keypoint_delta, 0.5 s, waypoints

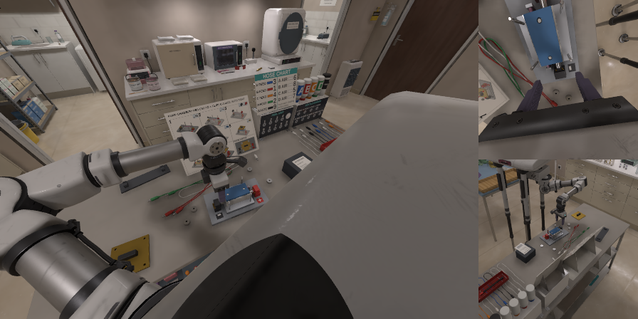R -73 475 333, 0 100 1, 39 1 -92, 65. Base. Camera 601, 0 69 72, 100 0 0

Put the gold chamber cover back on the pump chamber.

R335506396499499500499500500 B500500500
